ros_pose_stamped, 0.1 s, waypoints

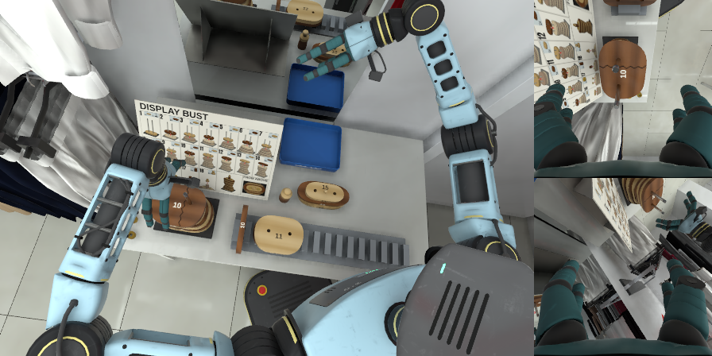R 585 -84 475, 23 74 -64, -52 65 56, 112, tips 19 -66 131, 19 66 131, -19 66 131, -19 -66 131. L 461 315 295, 0 0 -100, -87 48 0, 112, tips 18 80 123, 19 -80 122, -19 -79 123, -19 79 123. Base. Camera 203 226 1006, 28 -20 -94, -35 -93 9
right_pose: {position: {x: 0.5847, y: -0.0840, z: 0.4749}, orientation: {x: -0.204, y: 0.881, z: 0.367, w: 0.217}}
right_gripper: {position: 0.1117}
right_thumb: {thumb_x: 0.0186, thumb_y: -0.0659, thumb_z: 0.1311}
right_index: {index_x: 0.0186, index_y: 0.0658, index_z: 0.1312}
right_middle: {middle_x: -0.0186, middle_y: 0.0659, middle_z: 0.1311}
right_ring: {ring_x: -0.0186, ring_y: -0.0659, ring_z: 0.1311}
left_pose: {position: {x: 0.4608, y: 0.3148, z: 0.2954}, orientation: {x: -0.507, y: 0.862, z: -0.001, w: 0.001}}
left_gripper: {position: 0.1117}
left_thumb: {thumb_x: 0.0184, thumb_y: 0.0795, thumb_z: 0.1226}
left_index: {index_x: 0.0186, index_y: -0.0798, index_z: 0.1224}
left_middle: {middle_x: -0.0186, middle_y: -0.0793, middle_z: 0.1226}
left_ring: {ring_x: -0.0186, ring_y: 0.0793, ring_z: 0.1229}
base: {forward: 0.0000, left: 0.0000, turn_left: 0.000}

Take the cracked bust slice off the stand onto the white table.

right_pose: {position: {x: 0.5847, y: -0.0845, z: 0.4746}, orientation: {x: -0.203, y: 0.884, z: 0.363, w: 0.215}}
right_thumb: {thumb_x: 0.0186, thumb_y: -0.0658, thumb_z: 0.1312}
right_index: {index_x: 0.0186, index_y: 0.0657, index_z: 0.1312}
right_middle: {middle_x: -0.0186, middle_y: 0.0657, middle_z: 0.1312}
right_ring: {ring_x: -0.0186, ring_y: -0.0657, ring_z: 0.1312}
left_pose: {position: {x: 0.4605, y: 0.3151, z: 0.2571}, orientation: {x: -0.511, y: 0.860, z: 0.001, w: 0.001}}
left_thumb: {thumb_x: 0.0184, thumb_y: 0.0798, thumb_z: 0.1228}
left_middle: {middle_x: -0.0186, middle_y: -0.0794, middle_z: 0.1225}
left_ring: {ring_x: -0.0186, ring_y: 0.0793, ring_z: 0.1228}
base: {forward: -0.0002, left: -0.0001, turn_left: 0.000}
